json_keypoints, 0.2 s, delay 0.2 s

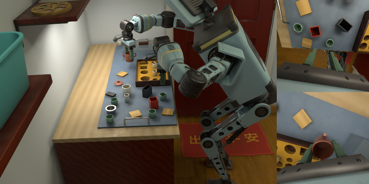R 643 -133 96, 1 0 -100, 63 -78 0, 58. L 369 297 155, 0 -1 -100, 0 -100 1, 42. Base. Camera 204 1681 931, 18 -84 -52, -98 -17 -7
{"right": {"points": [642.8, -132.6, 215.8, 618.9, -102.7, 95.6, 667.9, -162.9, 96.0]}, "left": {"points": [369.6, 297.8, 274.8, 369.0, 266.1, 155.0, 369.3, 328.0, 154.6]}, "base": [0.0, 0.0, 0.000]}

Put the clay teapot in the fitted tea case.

{"right": {"points": [602.0, -71.0, 226.2, 597.4, -37.8, 106.2, 606.5, -104.8, 106.3]}, "left": {"points": [369.6, 298.0, 274.7, 369.0, 266.2, 155.0, 369.3, 328.1, 154.5]}}
